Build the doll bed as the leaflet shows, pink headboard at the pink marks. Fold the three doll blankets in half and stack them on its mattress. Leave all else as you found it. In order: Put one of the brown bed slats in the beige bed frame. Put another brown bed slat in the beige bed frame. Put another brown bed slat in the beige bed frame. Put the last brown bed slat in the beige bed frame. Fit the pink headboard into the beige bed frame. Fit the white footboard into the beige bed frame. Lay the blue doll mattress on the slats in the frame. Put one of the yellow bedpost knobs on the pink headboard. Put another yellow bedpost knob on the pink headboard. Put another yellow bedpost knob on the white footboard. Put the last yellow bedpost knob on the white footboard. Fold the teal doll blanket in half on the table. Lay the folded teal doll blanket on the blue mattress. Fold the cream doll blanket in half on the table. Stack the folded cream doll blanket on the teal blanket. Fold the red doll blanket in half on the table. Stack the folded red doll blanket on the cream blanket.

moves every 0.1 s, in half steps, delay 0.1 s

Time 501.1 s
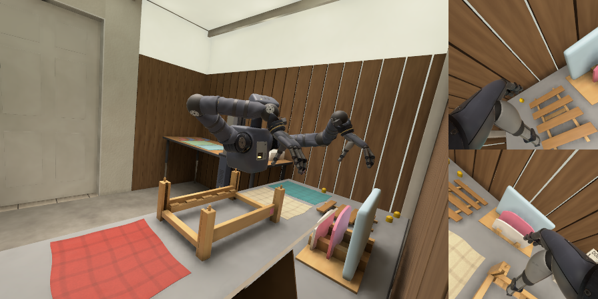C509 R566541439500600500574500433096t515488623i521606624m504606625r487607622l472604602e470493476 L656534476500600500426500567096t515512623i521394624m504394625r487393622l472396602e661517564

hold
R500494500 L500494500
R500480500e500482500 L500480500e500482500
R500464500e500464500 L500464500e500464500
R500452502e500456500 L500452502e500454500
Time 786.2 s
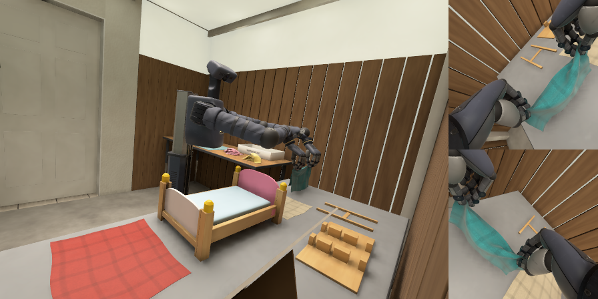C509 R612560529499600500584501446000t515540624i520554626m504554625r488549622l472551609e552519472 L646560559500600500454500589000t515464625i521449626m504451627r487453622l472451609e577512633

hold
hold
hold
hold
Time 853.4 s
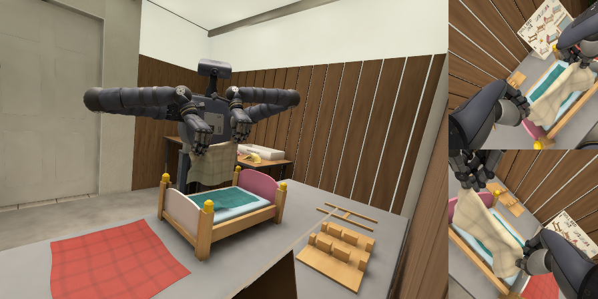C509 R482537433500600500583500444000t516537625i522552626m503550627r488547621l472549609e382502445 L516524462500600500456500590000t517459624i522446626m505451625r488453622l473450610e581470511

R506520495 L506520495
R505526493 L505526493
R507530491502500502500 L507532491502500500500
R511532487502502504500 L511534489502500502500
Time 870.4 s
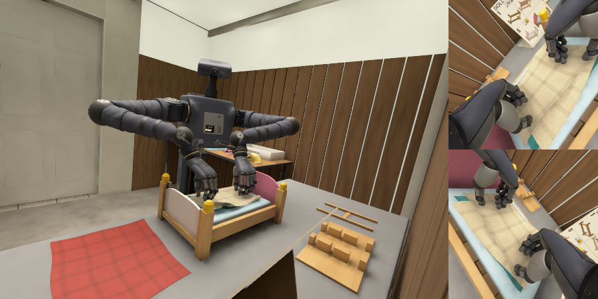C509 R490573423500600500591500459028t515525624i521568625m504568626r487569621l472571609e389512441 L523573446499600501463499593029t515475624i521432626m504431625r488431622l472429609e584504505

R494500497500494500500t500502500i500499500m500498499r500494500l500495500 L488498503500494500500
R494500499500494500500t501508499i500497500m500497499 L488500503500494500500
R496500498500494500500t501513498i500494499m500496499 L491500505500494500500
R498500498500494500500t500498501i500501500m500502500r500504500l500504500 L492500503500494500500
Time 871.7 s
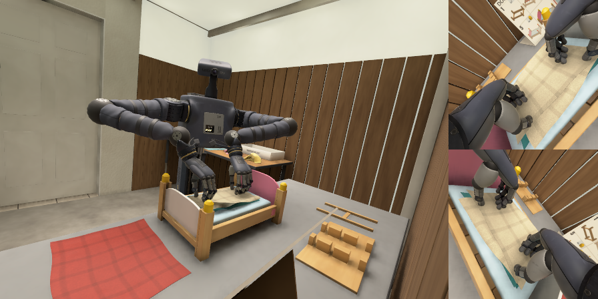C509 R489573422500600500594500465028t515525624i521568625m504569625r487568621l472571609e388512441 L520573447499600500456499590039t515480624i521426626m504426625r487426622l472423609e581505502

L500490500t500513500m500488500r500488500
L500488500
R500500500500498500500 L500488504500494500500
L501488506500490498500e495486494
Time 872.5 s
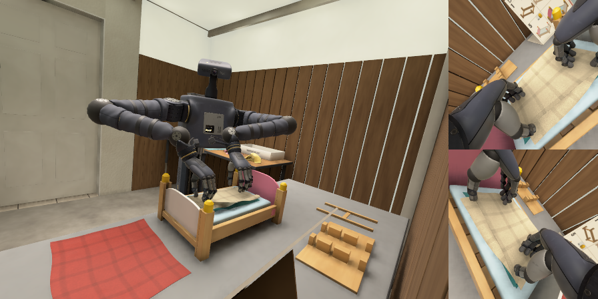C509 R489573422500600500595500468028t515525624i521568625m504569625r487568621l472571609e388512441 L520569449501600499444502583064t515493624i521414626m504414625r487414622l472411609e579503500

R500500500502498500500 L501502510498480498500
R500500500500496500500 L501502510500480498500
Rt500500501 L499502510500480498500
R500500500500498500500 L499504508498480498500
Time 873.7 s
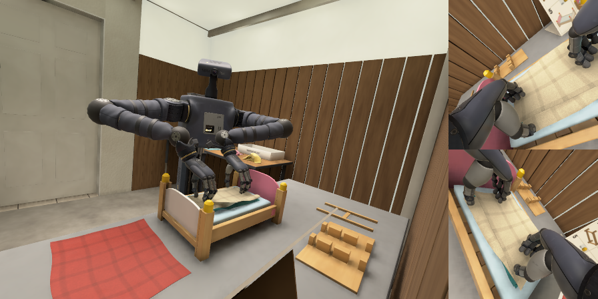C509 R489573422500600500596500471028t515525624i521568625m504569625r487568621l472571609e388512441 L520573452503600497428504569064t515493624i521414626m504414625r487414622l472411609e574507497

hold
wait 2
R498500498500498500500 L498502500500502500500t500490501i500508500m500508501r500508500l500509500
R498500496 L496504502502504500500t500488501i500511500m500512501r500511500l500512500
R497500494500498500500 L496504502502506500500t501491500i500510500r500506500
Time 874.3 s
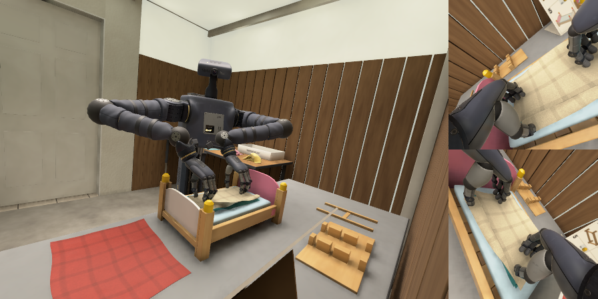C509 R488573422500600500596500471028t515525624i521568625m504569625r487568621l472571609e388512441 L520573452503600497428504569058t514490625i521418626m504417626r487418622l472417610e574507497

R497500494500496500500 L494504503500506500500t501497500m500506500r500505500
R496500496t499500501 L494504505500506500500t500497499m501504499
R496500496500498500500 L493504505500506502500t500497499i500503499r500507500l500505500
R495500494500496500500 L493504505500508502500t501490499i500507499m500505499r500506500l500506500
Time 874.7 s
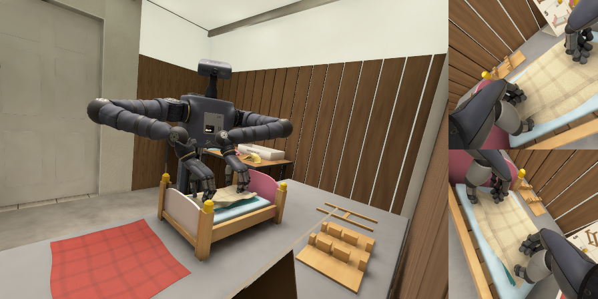C509 R488573421499600500596500473028t515525624i521568625m504569625r487568621l472571609e387511442 L519573452503600497431504572043t515482624i521425626m504423625r487425622l472423609e574507498

R495500494 L493504505500508500500t501484497i500510498m500506499r500505500
R497500494500498500500 Lt501485497i500509498m500507499r500503500l501503500
R498502496 L496502502500504500500t501493499i500506500m500506500r500504500l501504500
R498502498500498500500 Lt500501501i500502501r500505500l500505500
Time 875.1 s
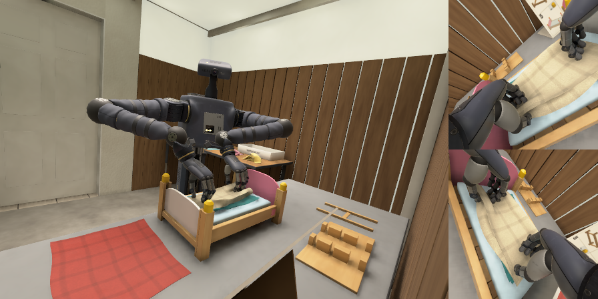C509 R487573419500600500597500475028t515525625i521568625m504569625r487568621l472571609e387511442 L518574453503600496434505575020t516467622i521435623m504429624r488431622l472429609e574507498

L498502502500502500500t500504502i500500501r500505500l500505500
R500500498 Li500501500m500503500r500505500l500505500
Lt500503501
Rt500499499
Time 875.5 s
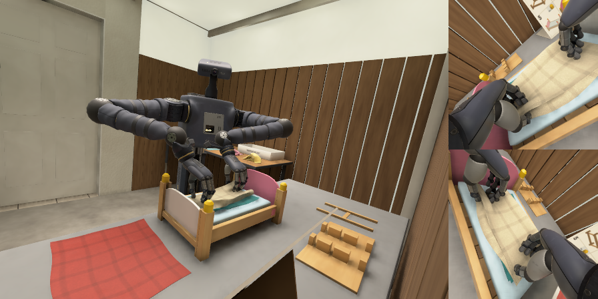C509 R487573419499600500597501476028t515526625i521568625m504569625r487568621l472571609e387511442 L518574453503600496435505576021t516470623i521436625m504432625r487438622l472436609e574507498

Lt500503500m500502500r500502500l500502500
L498502502500500500500t500503501i500500501
L497500506491500493500
L493500509484500486500
L491500509489500489500t499501500m500502500r500501500l500501500
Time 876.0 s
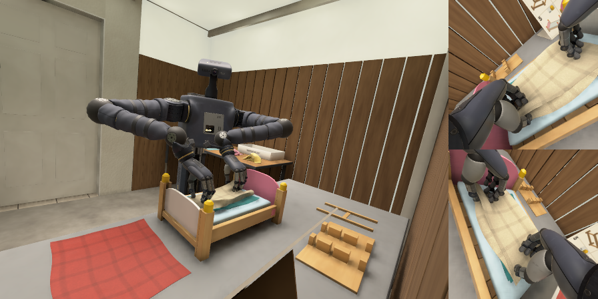C509 R487573419499600500597501476028t515525624i521568625m504569625r487568621l472571609e387511442 L517573454507599492436511576022t516471624i521436626m504434625r488440622l472438609e572507496

L491502509i500501500
L493502509r500501500l500501500
Rt500500501 L495502509r500501500
R500496500 L497498506
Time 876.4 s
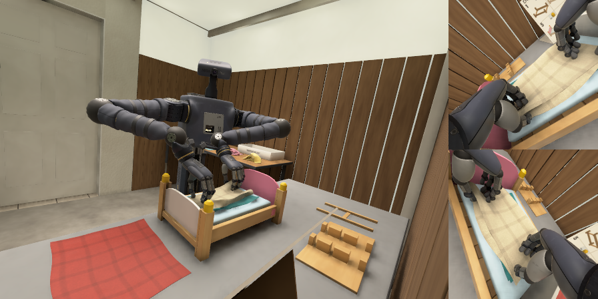C509 R487573419499600500597501476028t515525624i521568625m504569625r487568621l472571609e387511442 L516573455510599488436515575020t515470623i521436626m504435625r488441622l472439609e570507495

R498492500 L496492502
R500482500 L498482502
R500474500 L498474502e502482500
R500468500 L500470500e502476500
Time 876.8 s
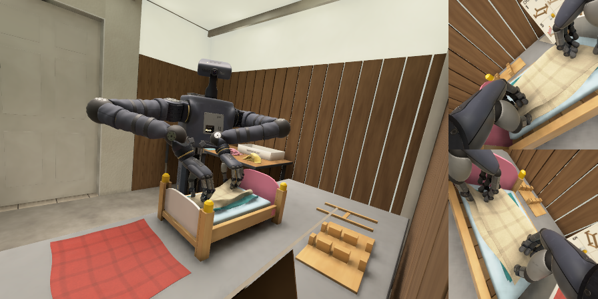C509 R487570419500600500597500476028t515525625i521568625m504569625r487568621l472571609e386510442 L515571456510599488436515575022t515472624i521437626m504435625r488442622l472439609e570505495

R500466500 L500466500t500507501i500490500m500492501r500487500l501490500
R500470500 L500470500t500508501i500489500m500490501l500484500
R500476500 L500476500t500507500
L500486500r500493500
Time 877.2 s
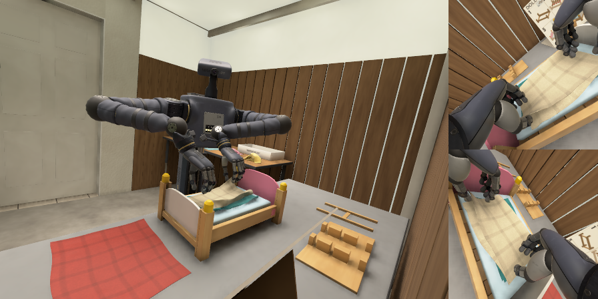C509 R487563419499600500597500476028t515525625i521568625m504569625r487568621l472571609e386508442 L515564456510599488436515575036t515479625i521428626m504427626r488430622l473427609e571502496

R500496502
L500500500
hold
Rt500496499i500504500m500504500r500505500l500504500 L500500500t500504501i500496500m500497500r500496500l500496500
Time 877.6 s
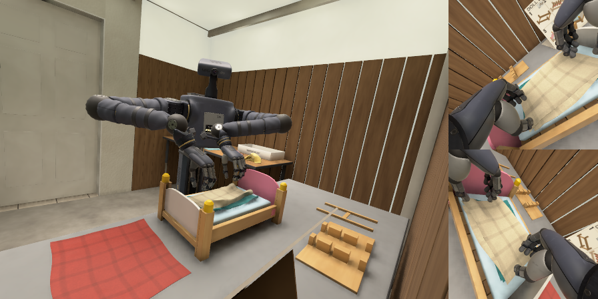C509 R487562419499600500597500476028t515525625i521568625m504569625r487568621l472571609e386508442 L515563456510599488436515575040t515481624i521426626m504425626r487425622l472424609e571501496

R504490498t500488499i500513500m500512500r500513500l501512500 L504490498t500512501i500488500m500488500r500488500l500488500
R507478495500502500500t500480500i500520501m500519501r500518501l500517500 L506478495502500502500t500519500i500480500m500481500r500481500l501484499
R511464491t500475500i500524500m500522501r500522500l500520497 L511464491502498504500t500524499i500476500m500476500r500477500l500482495
R515454488500504500500t501476500i500522500m500526500r500523500l500519494e515482488 L517454488502496504500t501521498i500483499m500480499r500483499l500486494
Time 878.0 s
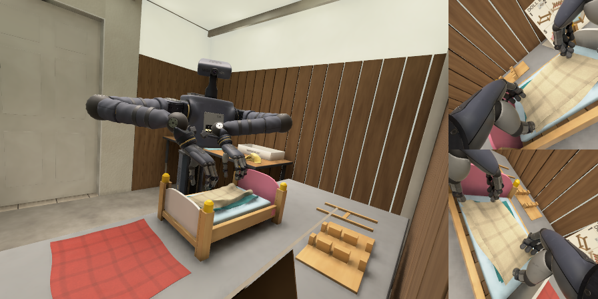C509 R488559419499600500597500475060t515510625i521585626m504584626r487584622l472586609e387507441 L516560455509599489436514575071t515495625i521410626m504410626r487409622l473409608e573499497

R523446487500506500500t500482498i500514499l500513494 L523446487504496504500i500491499r500490499l499490495e522466516
R533442488500506500500i500509498r500509500l500508496 L531444490506498503500i500496499r500494499l500495498e527442523
R546448495500506500500r500505500 L544448499507496505500t500501500m500498500r500496500e536436534
R557460502500508500500t500499500l500501500 L553456508507494507500l500499500e543458541
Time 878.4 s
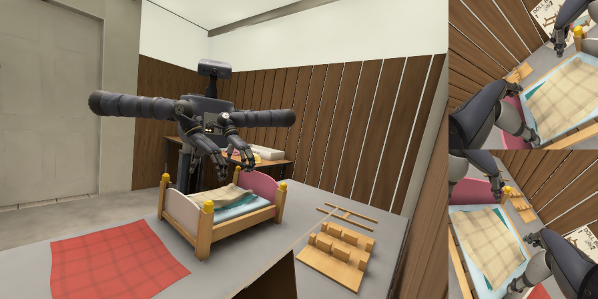C509 R493547416500600500596500471096t515488623i521602626m504606626r487604622l472602603e394503437 L522548453506600493434509574096t515512623i521395625m504394625r487394621l472397603e579489502

R563468507500508500500 L558464513507496507500e550478547
R565474509500506500500i500503499l500501499 L560474517507496505500i500499500e552490548
R557478508498506498500 L554480516504496504500e543492543
R545484507 L542482513504496504500l500499499
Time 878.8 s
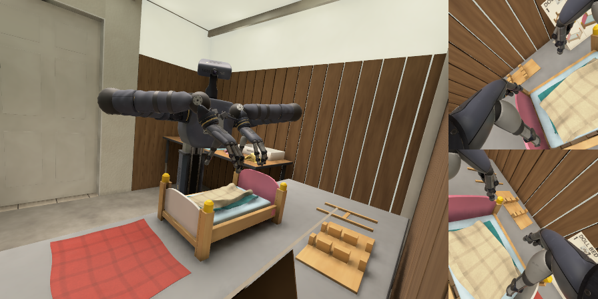C509 R507541417499600500594501466096t515488623i521604625m504606625r487607622l472602603e406500431 L534541457502600498431503572096t515512623i521395624m504393625r487393622l472397603e589485512

R531490505500504500500 L527488509
R521492504 L517492504502500502500
R510496501 L510496501
hold
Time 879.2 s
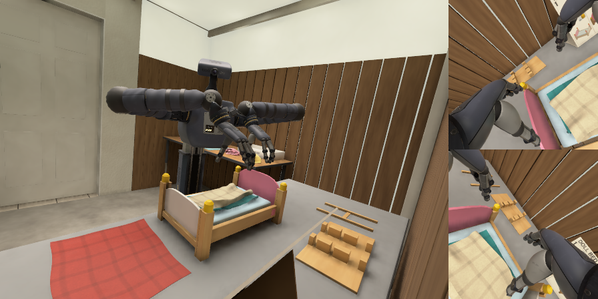C509 R513538418500600500593500464096t515488623i521605625m504606625r487607622l473601604e411499430 L540539458500600500430500571096t515512623i521396625m504393625r487393622l473399604e593485516

hold
hold
B500500498
B500500494
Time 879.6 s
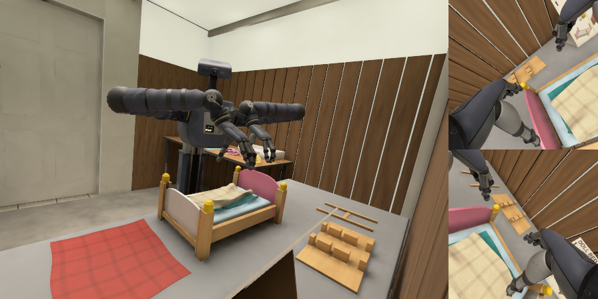C509 R513539418500600500593500464096t515488623i521605625m504606625r487607622l473601604e411499430 L540539458500600500430500571096t515512623i521396625m504393625r487393622l473399604e593485516

B500500486
L498500500 B500500478
B500500471
R496500500 B500500465
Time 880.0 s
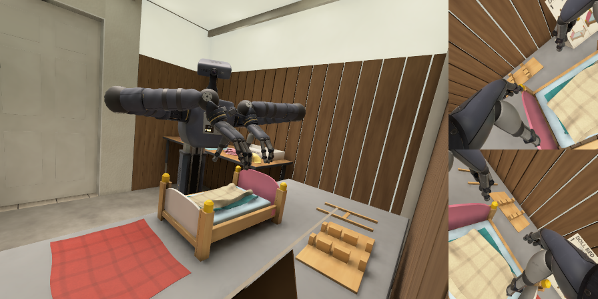C509 R507539417500600500591500460096t515488623i521605625m504606625r487607622l473601604e403499434 L535539455500600500433500575096t515512623i521396625m504393625r487393622l473399604e590485509

L498500500 B500500458
B500500452
R498500498 B500500446
B500500441
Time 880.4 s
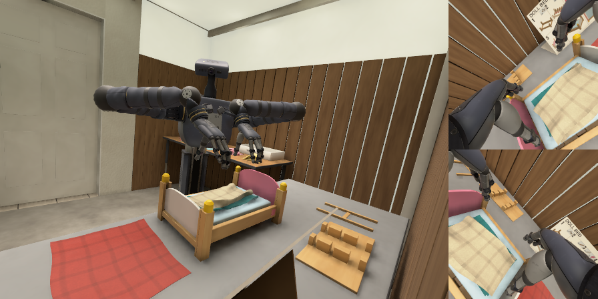C509 R488539413500600500585500448096t515488623i521605625m504606625r487607622l473601604e387499445 L521539448500600500444500583096t515512623i521396625m504393625r487393622l473399604e582485492

B500500436
L498500500 B500500432
B500500427
B500500424
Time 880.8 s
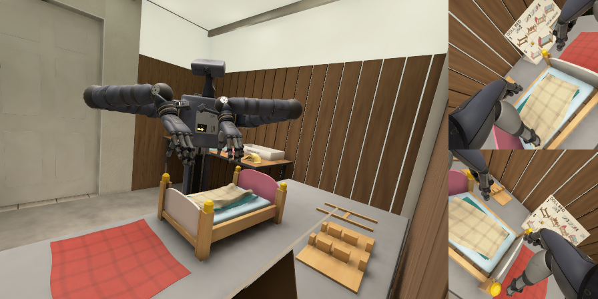C509 R460539413500600500573500432096t515488623i521605625m504606625r487607622l473601604e366499465 L499539440500600500462500592096t515512623i521396625m504393625r487393622l473399604e567485471

R498500502500502500500 B500500421
B500500419
B500500418
R500498500 B500500417
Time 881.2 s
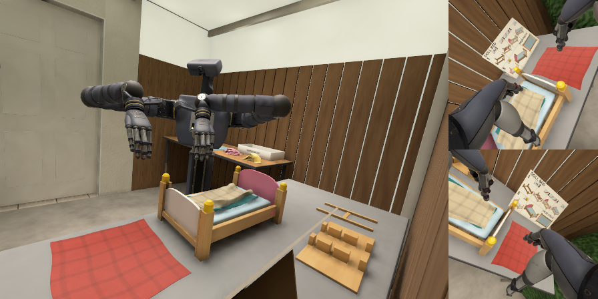C509 R426539420500600500554500416096t515488623i521605625m504606625r487607622l473601604e348499494 L471539437500600500485500599096t515512623i521396625m504393625r487393622l473399604e545485451

L500498500 B500500416
B500500417
B500500418
B500500419
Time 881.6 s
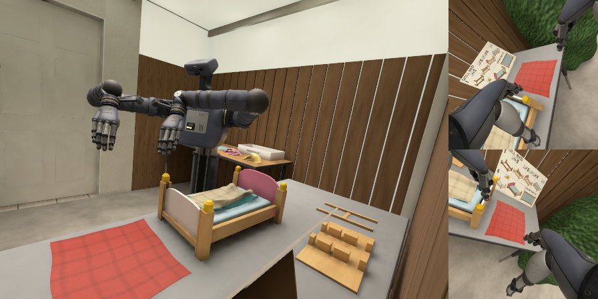C509 R394539436500600500531500405096t515488623i521605625m504606625r487607622l473601604e337499527 L442539441500600500510500599096t515512623i521396625m504393625r487393622l473399604e517485436

B500500421
B500500425
B500500429
B500500432
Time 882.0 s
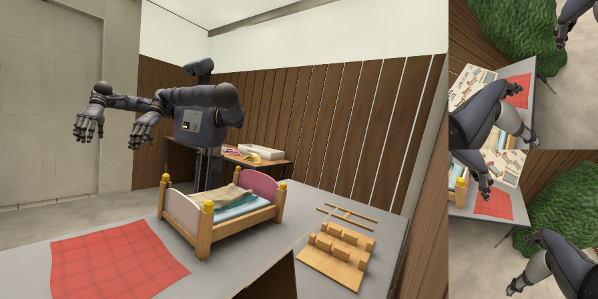C509 R369539458500600500508500400096t515488623i521605625m504606625r487607622l473601604e335499559 L417539452500600500533500594096t515512623i521396625m504393625r487393622l473399604e488485429

R502500500 B500500437
B500500442
B500500448
B500500453
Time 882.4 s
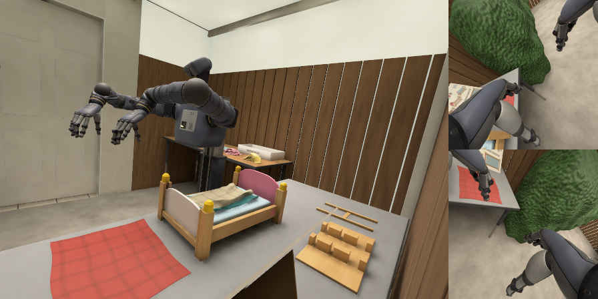C509 R353539479500600500489500401096t515488623i521605625m504606625r487607622l473601604e338499583 L399539464500600500550500586096t515512623i521396625m504393625r487393622l473399604e466485428

B500500460
R502500498 B500500467
L502500498 B500500473
B500500480
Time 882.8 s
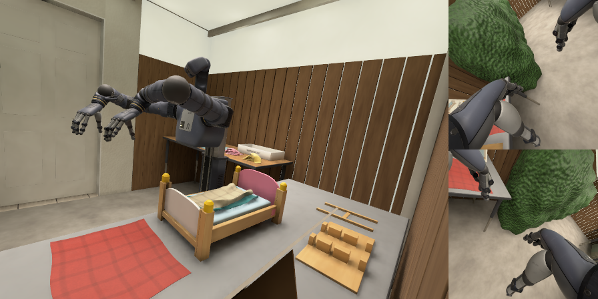C509 R346539493500600500478500403096t515488623i521605625m504606625r487607622l473601604e342499597 L389539473500600500560500580096t515512623i521396625m504393625r487393622l473399604e453485430

R500500498500498500500 B500500488
R502500498 L502500498 B501500495
B505500499
B514500500
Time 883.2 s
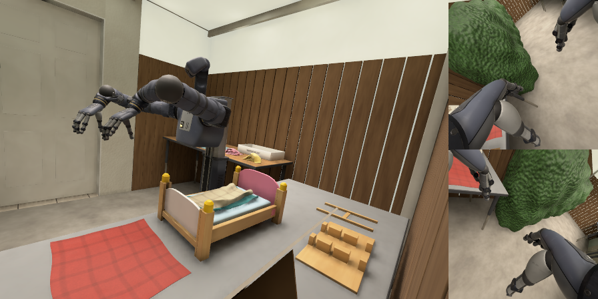C509 R344539497500600500475500403096t515488623i521605625m504606625r487607622l473601604e342499600 L387538476500600500563500578096t515512623i521396625m504393625r487393622l473399604e450485429

L498502498 B526500500
B537500500
B546500500
B554500500
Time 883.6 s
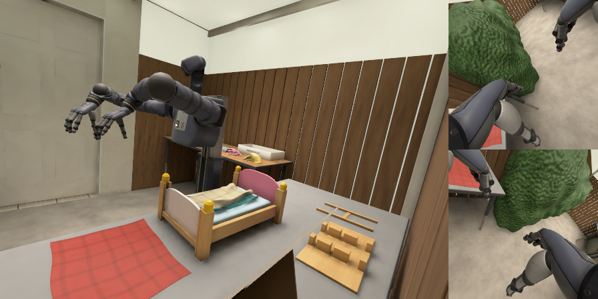C509 R334538489500600500475500403096t515488623i521605625m504606625r487607622l473601604e331499591 L377538468500600500563500578096t515512623i521396625m504393625r487393622l473399604e438485420

B560500499
B563500499
B565500499
B566500499
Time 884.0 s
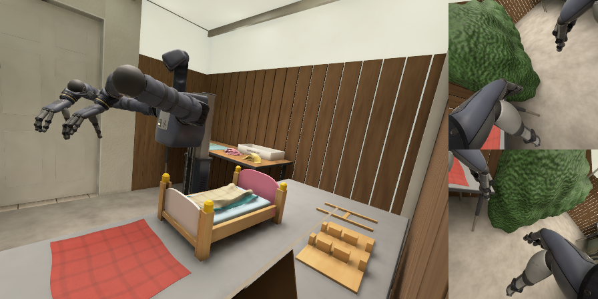C509 R313539473500600500475500403096t515488623i521605625m504606625r487607622l473601604e309499574 L356539452500600500563500578096t515512623i521396625m504393625r487393622l473399604e416485404

B564500499
B560500500
B554500500
B546500500
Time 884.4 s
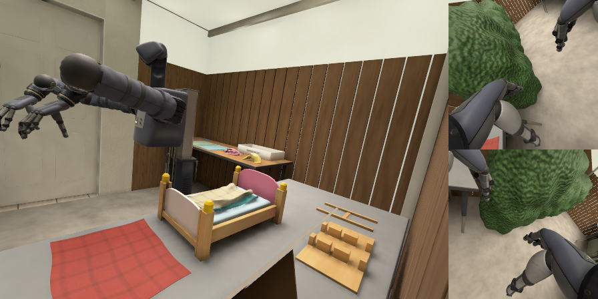C509 R291539456500600500475500403096t515488623i521605625m504606625r487607622l473601604e288499558 L334539435500600500563500578096t515512623i521396625m504393625r487393622l473399604e395485387

B536500499
B526500499
R504496504 B515500500
B505500502
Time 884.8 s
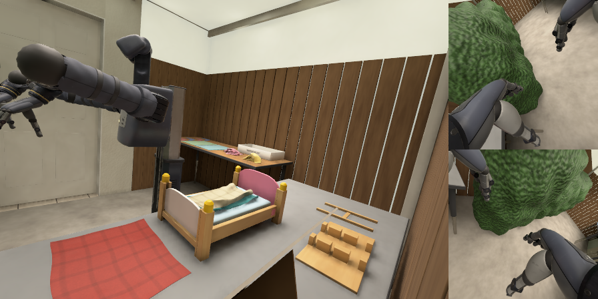C509 R279539448500600500475501403096t515488623i521605625m504606625r487607622l473601604e279499551 L322539426500600500563500578096t515512623i521396625m504393625r487393622l473399604e385485380

B500500506
B499500514
B500500524
L500502496 B500500532
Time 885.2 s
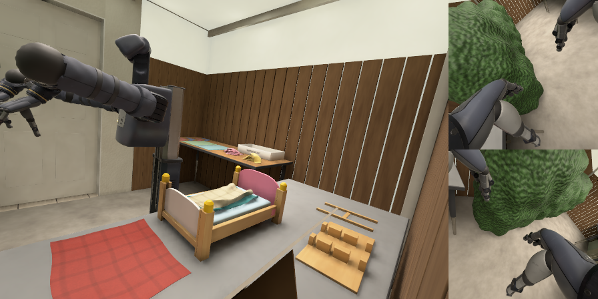C509 R281538445500600500478500403096t515488623i521605625m504606625r487607622l473601604e277499546 L324538424500600500561500579096t515512623i521396625m504393625r487393622l473399604e390485379

R500502496 B500500540
R502500498 L502500498500498500500 B500500547
L504498500 B500500553
B500500559
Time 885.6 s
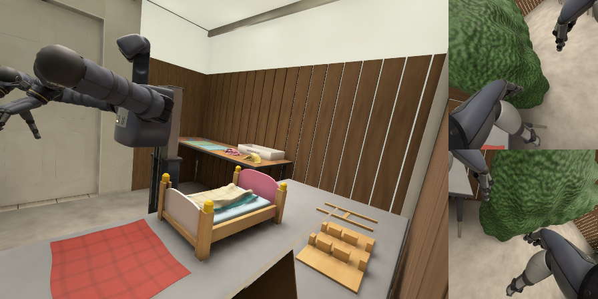C509 R289539428500600500490500400096t515488623i521605625m504606625r487607622l473601604e273499527 L335539413500600500549500587096t515512623i521396625m504393625r487393622l473399604e407485378

R502500498 B500500565
B500500570
B500500574
B500500578
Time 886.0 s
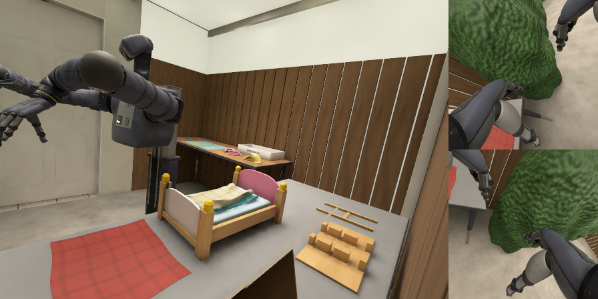C509 R307539405500600500510500401096t515488623i521605625m504606625r487607622l473601604e271499498 L355539400500600500531500595096t515512623i521396625m504393625r487393622l473399604e434485380

B500500580
B500500581
B500500582
B500500582
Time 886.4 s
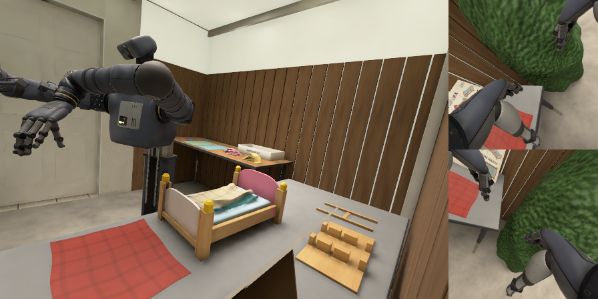C509 R334539384500600500534500406096t515488623i521605625m504606625r487607622l473601604e276499464 L381539390500600500507500600096t515512623i521396625m504393625r487393622l473399604e463485390

B500500581
B500500579
B500500576
B500500572
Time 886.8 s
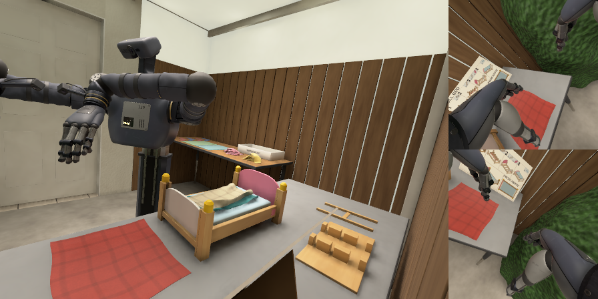C509 R365539369500600500556500417096t515488623i521605625m504606625r487607622l473601604e289499434 L410539387500600500482500598096t515512623i521396625m504393625r487393622l473399604e488485406

B500500567
B500500562
B500500557
B500500550
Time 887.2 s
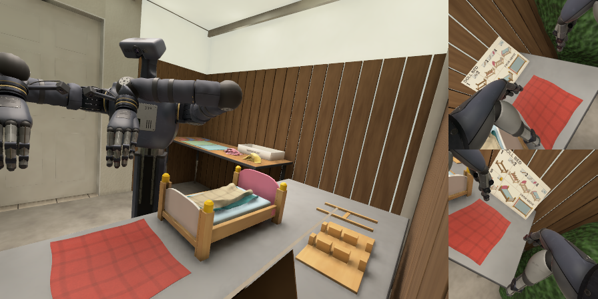C509 R393539363500600500571500430096t515488623i521605625m504606625r487607622l473601604e305499412 L433539390500600500463500593096t515512623i521396625m504393625r487393622l473399604e505485424

B500500542
R498500500 L498500500 B500500535
B500500527
B500500519
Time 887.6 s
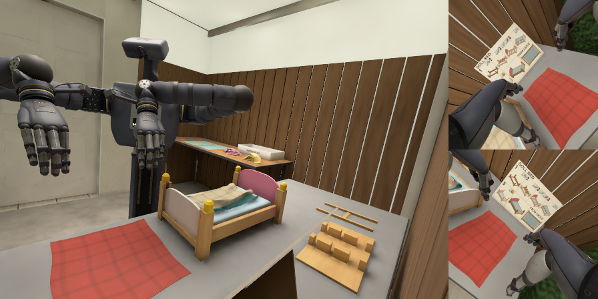C509 R410539362500600500580500439096t515488623i521605625m504606625r487607622l473601604e316499401 L446539394500600500452500588096t515512623i521396625m504393625r487393622l473399604e514485435

R496500500 L498500500 B500500510
hold
hold
hold
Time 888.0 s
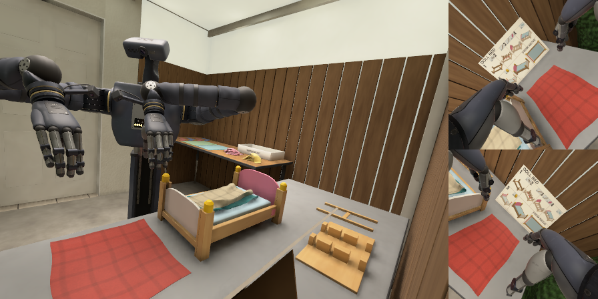C509 R413539363500600500581500442096t515488623i521605625m504606625r487607622l473601604e317499400 L449539395500600500450500586096t515512623i521396625m504393625r487393622l473399604e515485437

hold
L500500500
hold
hold
R504508496 L504508496
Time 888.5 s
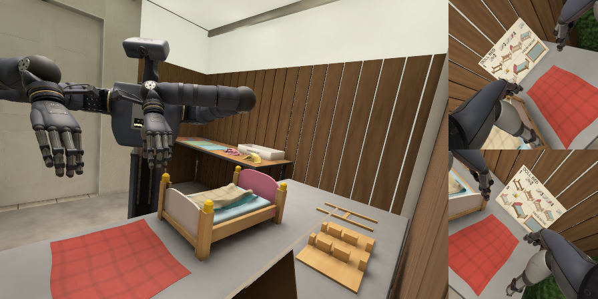C509 R413539362500600500581500441096t515488623i521605625m504606625r487607622l473601604e317499400 L449539395500600500450500586096t515512623i521396625m504393625r487393622l473399604e515485436

R507518491 L507518491
R512530484 L512530484
R516540480 L518540478500498500500
R519550474 L519548474
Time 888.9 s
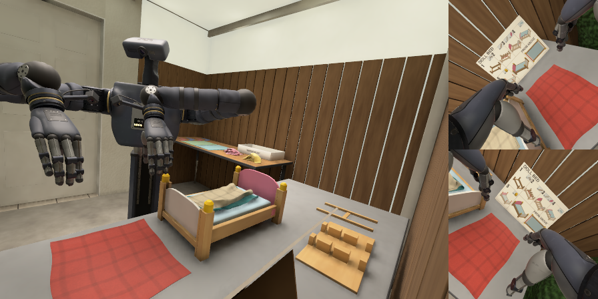C509 R415545359500600500581500441096t515488623i521605625m504606625r487607622l473601604e320502398 L451545391500600500449500586096t515512623i521396625m504393625r487393622l473399604e516489436

R521554471 L521554471
R521556471498498498500 L521558471498498500500
R521558473 L521558473e506526501
R518560478 L520560478e502524500
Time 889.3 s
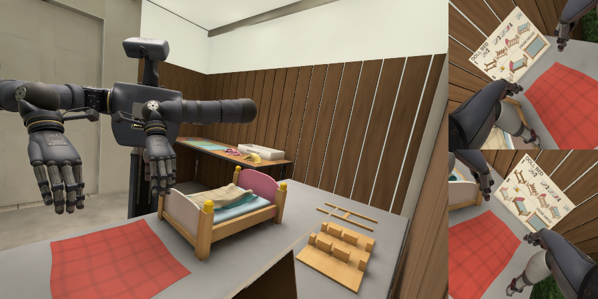C509 R420557353500600500582500442096t515488623i521605625m504606625r487607622l473601604e325508396 L456557385500600500448500586096t515512623i521396625m504393625r487393622l473399604e517496436

R514562484 L516562482500498498500
R511566489 L513564490
R509568493 L507566495
R506566495e512526499 L506566497498500500500
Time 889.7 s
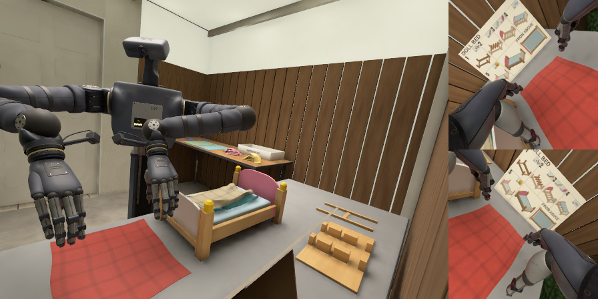C509 R423571350500600500582500442096t515488623i521605625m504606625r487607622l473601604e329515395 L459571382501600500447500585096t515512623i521396625m504393625r487393622l473399604e517503436

R506566499e512524499 L504568500e494534499
R504566500 L504566500
R502566500 L504564498
R500558500 L502558500
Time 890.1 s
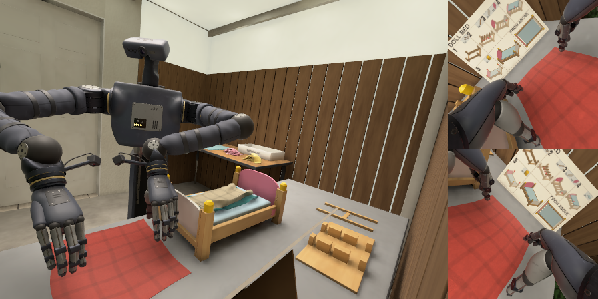C509 R424586350500600500582499442096t515488623i521605625m504606625r487607622l473601604e332521395 L460586382501600499448501585096t515512623i521396625m504393625r487393622l473399604e516511436

R500546500 L500546500
R500532500 L500532502
R500520500 L500520502e496506498
R500508500 L500510500
